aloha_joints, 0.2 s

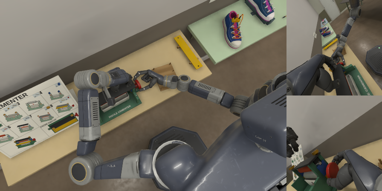R joints 41 11 -75 72 123 -21 -40, 480 95 911, 5 97 -23, 99 -1 13, 46, tips 14 12 124, 23 73 125, 6 74 125, -10 43 56, -22 41 51. L joints 58 68 -72 91 98 -86 -55, 453 193 1050, 0 0 -100, -9 100 0, 35, tips 15 -22 124, 23 -72 125, 6 -72 125, -10 -40 66, -22 -39 59. Torso joints 660. Base. Camera 135 292 1908, 26 -18 -95, -50 -87 2
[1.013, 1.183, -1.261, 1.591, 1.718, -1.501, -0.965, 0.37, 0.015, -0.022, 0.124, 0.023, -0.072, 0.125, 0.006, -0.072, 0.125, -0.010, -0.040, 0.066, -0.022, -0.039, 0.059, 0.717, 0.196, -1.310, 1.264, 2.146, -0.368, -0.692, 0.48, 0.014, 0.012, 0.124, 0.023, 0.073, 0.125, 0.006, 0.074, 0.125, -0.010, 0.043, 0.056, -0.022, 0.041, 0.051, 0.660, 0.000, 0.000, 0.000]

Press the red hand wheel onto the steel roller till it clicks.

[1.016, 1.181, -1.260, 1.579, 1.722, -1.505, -0.979, 0.37, 0.015, -0.022, 0.124, 0.023, -0.073, 0.125, 0.006, -0.072, 0.125, -0.010, -0.040, 0.066, -0.022, -0.039, 0.059, 0.592, 0.203, -1.243, 1.248, 2.214, -0.323, -0.750, 0.33, 0.019, 0.057, 0.110, 0.021, 0.052, 0.119, 0.006, 0.054, 0.118, -0.011, 0.042, 0.056, -0.021, 0.041, 0.050, 0.660, 0.000, 0.000, 0.000]
